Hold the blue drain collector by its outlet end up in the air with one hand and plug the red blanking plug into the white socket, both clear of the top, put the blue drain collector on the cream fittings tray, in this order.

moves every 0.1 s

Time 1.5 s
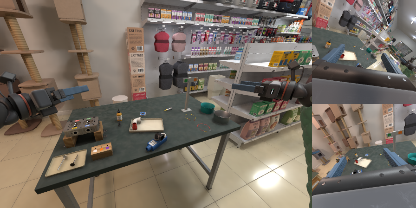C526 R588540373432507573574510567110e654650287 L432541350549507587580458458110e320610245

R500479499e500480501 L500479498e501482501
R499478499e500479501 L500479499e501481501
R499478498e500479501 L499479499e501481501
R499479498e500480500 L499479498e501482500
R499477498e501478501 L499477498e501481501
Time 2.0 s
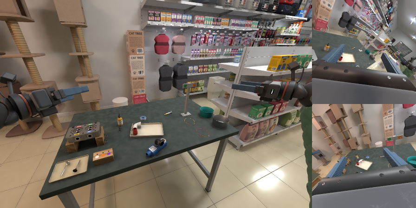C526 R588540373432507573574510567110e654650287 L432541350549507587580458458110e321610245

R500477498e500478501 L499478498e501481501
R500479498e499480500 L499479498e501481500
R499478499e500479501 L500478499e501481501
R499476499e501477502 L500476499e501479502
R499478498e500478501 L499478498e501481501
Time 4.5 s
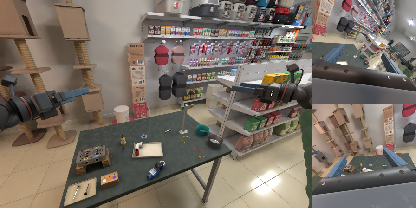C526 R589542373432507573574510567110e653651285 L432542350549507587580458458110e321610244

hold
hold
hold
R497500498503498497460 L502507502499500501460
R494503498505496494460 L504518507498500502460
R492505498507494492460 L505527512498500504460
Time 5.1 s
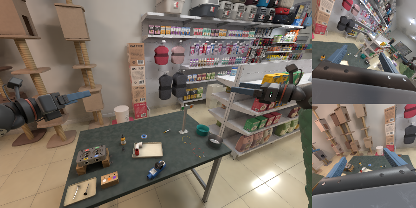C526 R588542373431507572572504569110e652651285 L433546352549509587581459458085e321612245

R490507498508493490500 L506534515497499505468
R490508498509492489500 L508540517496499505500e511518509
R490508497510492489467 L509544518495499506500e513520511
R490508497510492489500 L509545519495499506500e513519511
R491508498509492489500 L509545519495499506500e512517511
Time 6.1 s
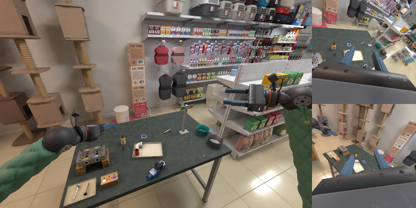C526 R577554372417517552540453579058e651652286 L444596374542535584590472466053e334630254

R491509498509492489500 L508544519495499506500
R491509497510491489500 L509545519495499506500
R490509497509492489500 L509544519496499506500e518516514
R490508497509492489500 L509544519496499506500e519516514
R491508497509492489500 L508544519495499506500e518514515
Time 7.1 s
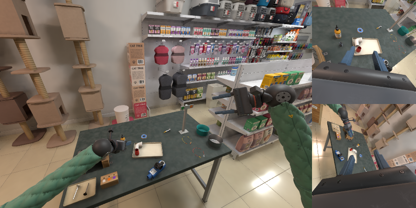C526 R568566371415538535489421560058e655646289 L454647397529558576596488473053e351644268

R492509498510492489500 L509545519495500506500
R492510498510492489500 L509546519496499506500
R492509498509492489500 L508542519496499506500
R491508498509492489500 L507538516496499505500
R492507498508493490500 L506531513496499504500e521508515
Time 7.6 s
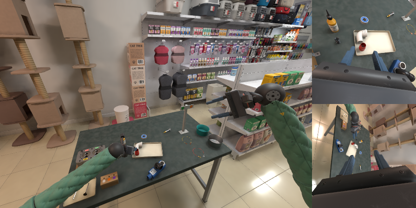C526 R563572371419550530465416542058e657641291 L459672408521567571597497474053e362648276

R494506498507494492500 L504525510497499504500
R496504498505496494500 L503518508498500503500
R497501498503498497500 L501509504
hold
L499498498
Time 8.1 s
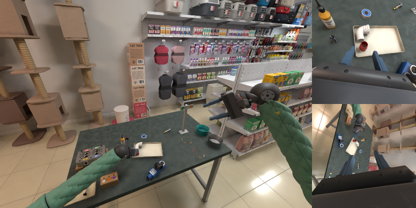C526 R562574371422555529454417533058e659638292 L460681412518570569597500475053e367650279

hold
hold
hold
R499498498
R498497497 L499497498
hold
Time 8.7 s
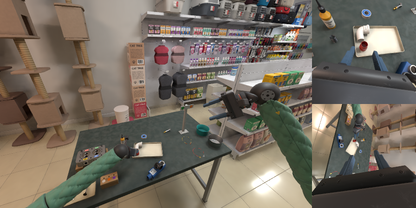C526 R561574371422555529455417533058e659638292 L460680411518570569597500475053e366650279

hold
hold
L501505503
L503513509500499501500
L505520516
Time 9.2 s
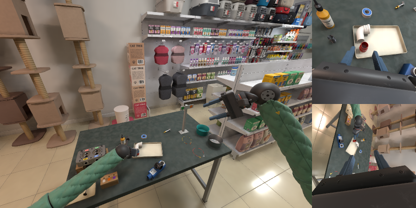C526 R561574371422555529455417533058e659638293 L461684415517570569597501476053e369651280

L506522519500500500500
R499498498 L504517516
L502511511
L501506505
L500502501
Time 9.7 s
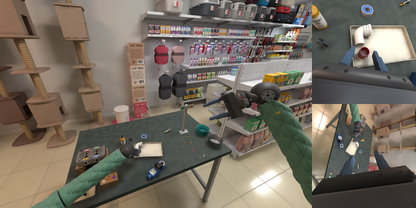C526 R561574370422555529455417533058e659638292 L463692422517571569597500475053e374652284

hold
hold
L500499499500500500460
L500499499500500500460
L499498499500500500460
L499498499500500500464
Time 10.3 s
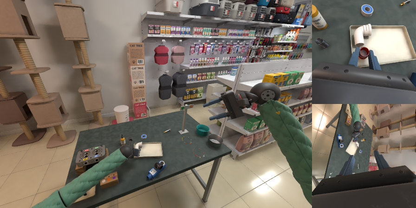C526 R561574371421555529455417533058e659638292 L463693422517571569597500475027e375652285

hold
hold
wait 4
R494505500503498498500 L499490499e504500504
R488512501506495496500 L500480498
R483518502508493494500 L503471496498499499500
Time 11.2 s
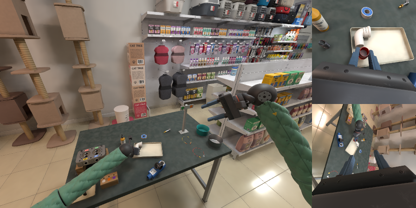C526 R559577371422556529451417527058e658639293 L463689422517571569597500475027e374651285

R479522503510491493500 L507464493494497497500
R478524504511490493500 L512464489490496496500
R478525504511490493500 L517469486487495495500
R478525504511491492500 L519474484486494494500e517496517
R478524504511491492500 L520476484486493493500
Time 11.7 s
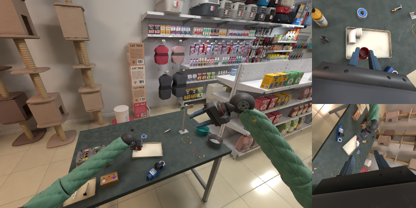C526 R547591374425561527437422501058e656641294 L471672416518581556598488484027e377647292

R478524504512490492500e490506508 L520477483485493493500
R478524504512490493500 L520477483485494494500
R477525504511490493500 L519477483486494494500
R478525504511491492500 L520477484486494494500
R478524504512491492500 L519476484485494494500
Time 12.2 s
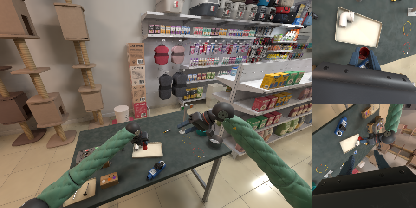C526 R535606377429566527429435472058e652644297 L482660408523591535597474502027e386645300

R478523504511490493500e488508509 L520476483485494493500
R478524504511490493500e487509510 L520476483486493493500
R478524504511491493500e488507509 L520477484486493494500
R478524505512491492500e488506509 L520476484486494494500
R478524505512490492500e487507509 L520476483486494494500
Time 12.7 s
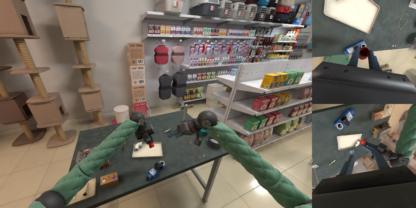C526 R523620381434569529429454447058e646647301 L493648399532594513591466522027e396644306

R478524504511490493500 L519476483486494494500e521496513
R479522504510491493500 L519477484486494494500e511488515
R484517503508493494500 L515481488489495495500e506486513
R489511502506496496500 L509486491492497496500e502488510
R494505500503498499500 L505492494e501492507
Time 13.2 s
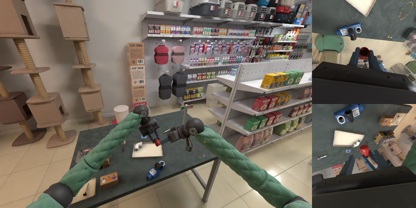C526 R514632383437572531434473430058e641649304 L502638392540591495585464539027e401640311

L501496497
R499498498500500500500
hold
R499499499500500500494
R495504501
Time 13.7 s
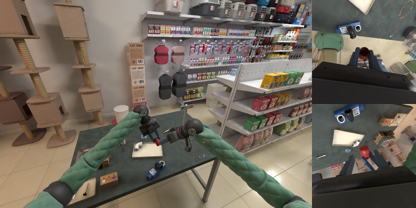C526 R513632384437571531435473429058e641650304 L503637392541591495585464539027e400639312

R489509503
R484513506
R483515507
R485513505501500500500
R490508503
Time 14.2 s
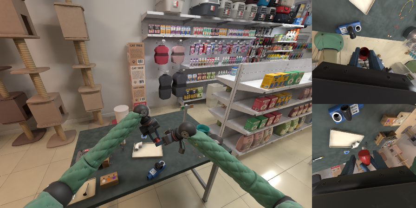C526 R506639387437571531435473429052e635654306 L503637392541591495585464539027e401639312

R493504501
R496501500
hold
R499499499
R500499499500501500460
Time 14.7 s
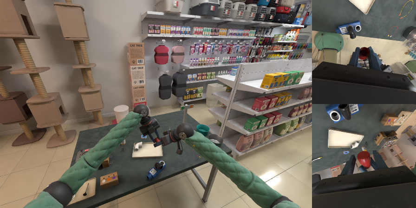C526 R504641388437571531435473429052e633655307 L503637392541591495585464539027e400639312

R500499499500500500460
R499498498500500500460
hold
hold
hold
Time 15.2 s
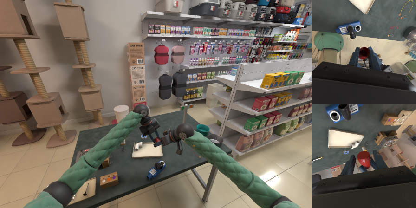C526 R504641388437571532434473430051e633655306 L503637392541591495585464539027e400639312

R499499499500500500460
R499499499500500500467
hold
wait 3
L499498499500500499523
hold
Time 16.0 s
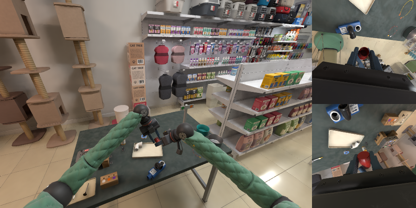C526 R504641388437571531434473430033e633655306 L503637392541591495585464539044e400639312

hold
hold
R501499497e496503500 L497495500
R502500495 L493488503e496487507
R503501494 L488484506499497500524e491482509
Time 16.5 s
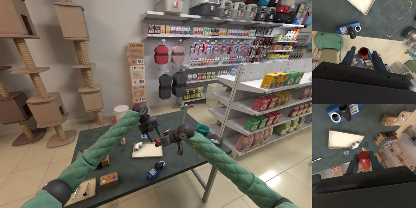C526 R505642387437571531434473430033e633656305 L501634393541591495584464540050e399638313

R504502494499501500500 L485484507498492500500
R503502495496503500500 L487493503497488501500
R503499497494505500500 L493504497497485501500
R504498499491507501500 L497511494497483500500
R505498499489509501500 L498514492496482500500
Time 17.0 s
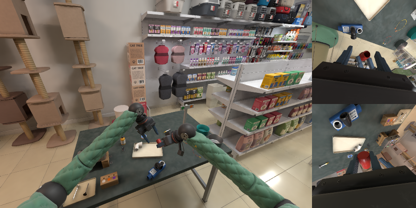C526 R508643386439574529429465440033e634656304 L497635394541591500571468563074e396638311

R505498499489510501500 L498514492496482501500
R505498499489509501500e490505504 L499514492496482501500
R505498499489509501500 L499514492496483500500
R505498499489509500500 L499515492496483500500
R504498499489509500500 L498514492496483501500
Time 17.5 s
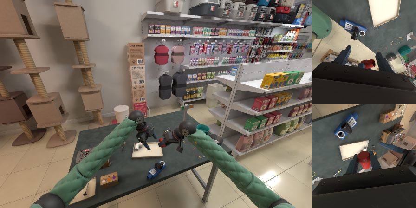C526 R511642386443579523420453462033e631657306 L497644390539592507546474585074e395646304

R504498499488510501500 L498514492496482501500
R504498499488510501500 L498514492496482501500
R505498499489509501500e491504504 L498514492496483501500
R505498499489509501500e490504503 L498514492497483501500
R505498499489509501500e491503504 L499515491497482500500
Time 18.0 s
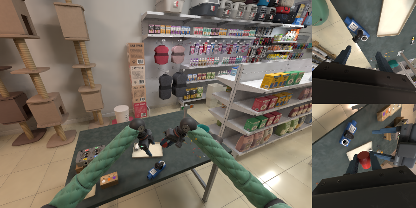C526 R514642387444582515417445489033e628659307 L496653386535593512515481597074e397653298

R504497499489509501500 L498515491496482500500
R504498499489509501500 L498515492496483501500
R504497499488510501500 L498514493496483501500e511514490
R505498499488510501500 L498515492496482500500
R504498499489509501500 L498514491496482500500
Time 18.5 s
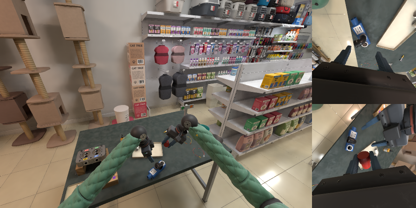C526 R517642387444583507419444516033e626660308 L495662383529594516482489598074e401662290

R504497498489509501500 L498514491496483501500
R504497498488510501500e491504503 L498514491496483501500
R504498499489509501500e490504503 L498515491496483501500
R504498499489509501500e492503503 L498515492496483501500
R504497499489509501500e499498504 L498515492496482501500
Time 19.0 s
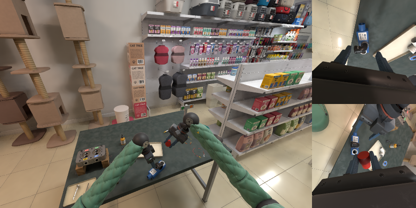C526 R519641387443582499425449542033e623661308 L494670379522596517451496587074e405669284

R504497499489509501500e509489507 L498514492496483501500
R504497499489509501500e511487507 L498514491497483500500
R503497498491507501500 L498511492497485500500
R502497498494505500500 L498509493497489501500
R501498499496504500500 L499505496498493501500
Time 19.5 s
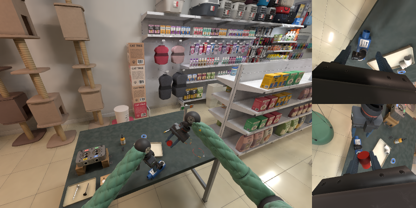C526 R521641387442581493432456559033e627658310 L493678375517597516429501571074e410674278

L499502498
hold
L499498498501500500500
L500498498
hold
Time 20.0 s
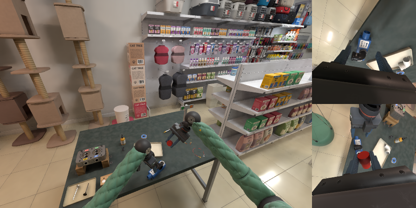C526 R521641387442581493433457560033e627658309 L494678375517597517428500570074e411675277

hold
L500506500
L501515502
L503524502
L504528503500500500500
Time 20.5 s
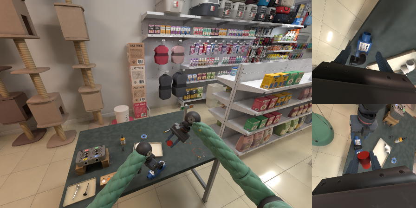C526 R521641387442581493433457560033e627658309 L495686376516597516428500570074e411676275

L504531503
L504528503
L503523502
L501514501
L501507500
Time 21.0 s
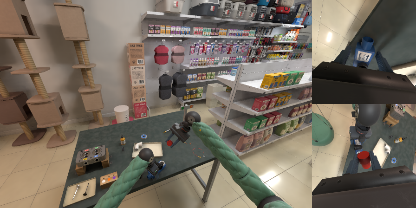C526 R521641387442581493433457560033e627658309 L496699378516597516428500570074e413678273

L500503499
hold
hold
L500499499500500500460
L500499499500500500460
L499498499500500500460
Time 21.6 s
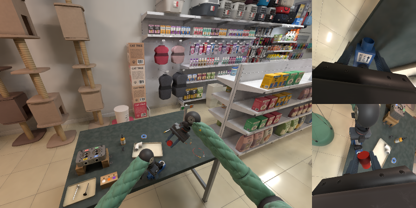C526 R521641387442581493433457560033e627658309 L497700378516597516428500570052e413678272

L499498499500500500460
L499498499500500500490
L500498499500500500490
L500498499500500500490
hold
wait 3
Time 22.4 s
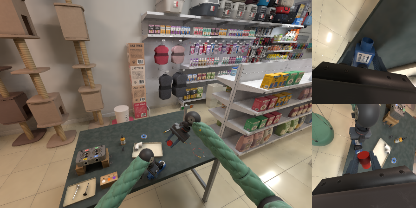C526 R521641387442581493433457560033e627658309 L497700378516597516428500570049e413678273

R496494501497502501500 L499490499
R493490503493504502500 L499480499
R490485506490505503500e492493518 L499469502502502498500
R488482508487507503500e496486522 L500461506504504496500
R487480509486508504500e491489521 L500458512505507494500
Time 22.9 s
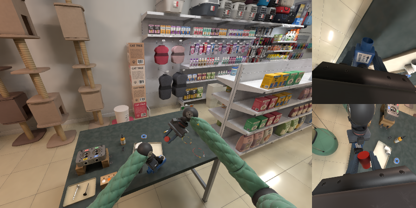C526 R517634391437576485441466573033e624655316 L497686380521596519432500573049e412676276

R487480508487508504500e483497518 L500460517507510492500
R487481508487508504500 L500463519508511491500
R486480509486508504500 L500465518509512490500
R486480509486508504500 L500465519509512490500
R487481509487508504500 L500467519509512490500
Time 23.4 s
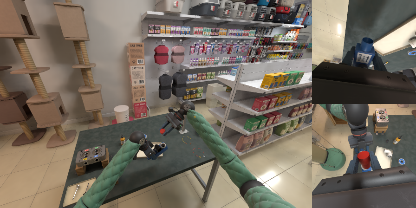C526 R510624396429566476455483588033e615654323 L497667391541587526449499586049e408670282

R489489509487507504500 L500467519508511491500
R492496509489506503500 L500468517508511491500
R496503506493504502500 L500474512506509493500e503494510
R500508502498502501500 L499483507504505495500
R501506499 L500490503503502497500
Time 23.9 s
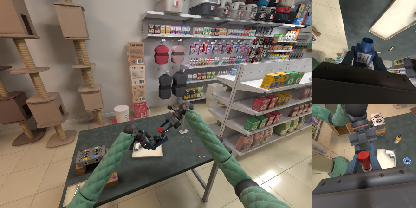C526 R508625400424559473463494593033e611656324 L497654399556578527463494593049e407667287

hold
R500499499 L499498499
R499499499
L499498499
hold
hold
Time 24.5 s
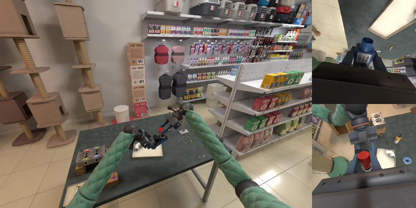C526 R508626400424560474463494593033e611656324 L498654399556578528463494593049e407667287

R499502498
R499506498500500499500
R498507498e493503501
R498505498
R498505499
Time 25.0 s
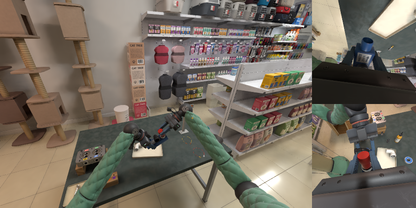C526 R507629400425560473463494593033e610657323 L497654399556578528463494593049e407667287

R500504499
R501504499
R502502500
R502500499
R501499499
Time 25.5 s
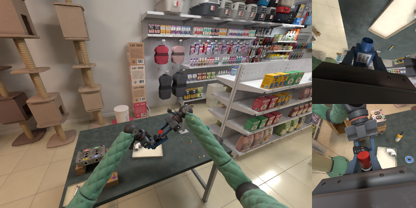C526 R508631400424560473463494593033e611658322 L498654399556578528463494593049e407666287

hold
hold
R500498499500500500538
hold
hold
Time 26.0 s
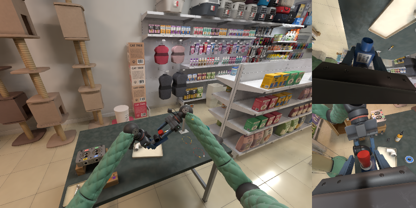C526 R508631400424560473463494593070e611658322 L497654399556578528463494593049e407667287

hold
R499498498
hold
R500501499500500501540
R502505500499499505500
R503509500497499508500
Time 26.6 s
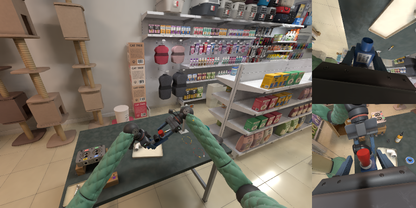C526 R509633401422555472462494592083e611659321 L498654399556578528463494593049e407667287

R503510501497499509500
R502510501497499509500
R503509501497499509500
R502507499489505503500e492507495
R500503499473513493500e497501500
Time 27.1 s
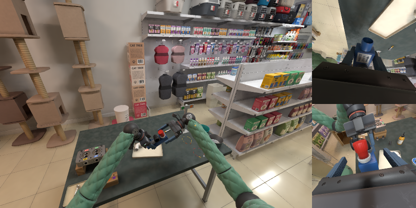C526 R511639402415542469467505594110e608665314 L497654399556578528463494593049e407667287

R499499499461519486500
R500498499456522483500e505493506
R500498498455523483500
R499498498454523483500
R499498499455522484500e505493506
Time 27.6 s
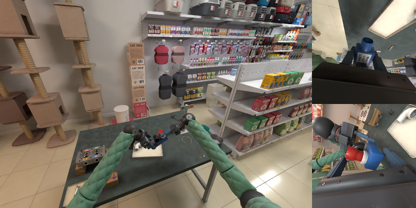C526 R511639402415542468517579559110e613662315 L497654399556578528463494593049e407667287

R500498499457521484500
R499499498469515488500
R499498498486507494500
hold
hold
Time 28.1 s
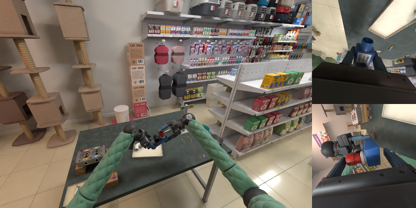C526 R510639402415542468537590522110e617659316 L497654399556578528463494593049e407667287

R500498499500500500472
hold
hold
R499499498
R499500498501500500489
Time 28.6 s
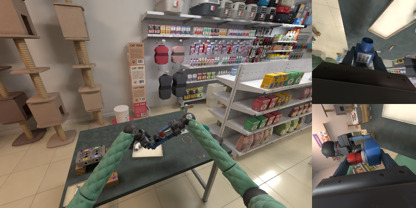C526 R511639402415542468537590522077e617659316 L497654399556578528463494593049e407667287

R499501499e493503502
R499502499500500500460
R500503499500500500460
R500501499500500500460
R499500499500500500460
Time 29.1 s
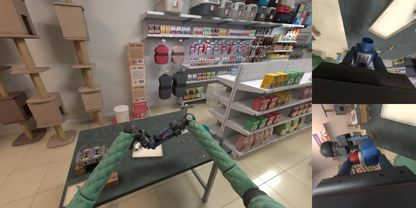C526 R511640402415542468536591522068e616660316 L497654399556578527463494593049e407667287

R499499498500500500460
hold
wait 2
R498499499500500500535
hold
R499499498
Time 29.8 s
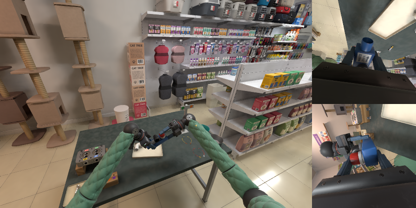C526 R511640402415541468536591521071e616660316 L497654399556578527463494593049e407666287

R499499498
hold
hold
R499498499502500500500
R499498499515493505500
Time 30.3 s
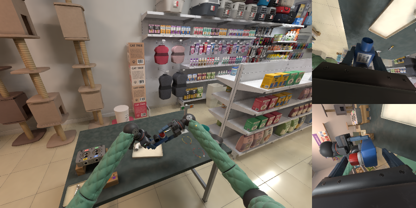C526 R511640402415542469535590525103e616660316 L497654399556578528463494593049e407667287

R500498498531485511500
R499498498541480515500e485507502
R499498498544478516500
R499499498546477517500
R500498499547477517500e485506502
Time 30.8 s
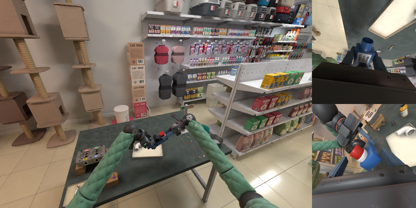C526 R511640402415542468489544589103e612663315 L497654399556578528463494593049e407667287

R499498499544478516500
R498498498541479515473
R497492497527487510500
R495485495510496504466e491500506
R495484495
